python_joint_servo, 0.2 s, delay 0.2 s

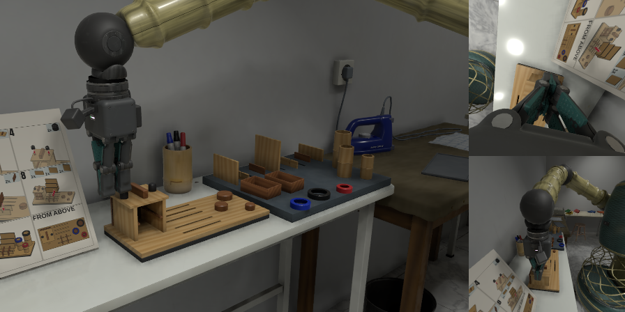R joints 114 -14 65 75 -58 -70 -6, 661 366 112, 1 -2 -100, 99 -11 1, 0. Torso joints 411. Camera 21 766 377, 65 -71 -28, -73 -68 2
arm.servo_j([1.985, -0.241, 1.130, 1.307, -1.014, -1.224, -0.108])
arm.gripper.move(0.000)
torso.move(0.411)

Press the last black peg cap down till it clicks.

arm.servo_j([1.969, -0.235, 1.120, 1.322, -1.022, -1.188, -0.107])
torso.move(0.409)
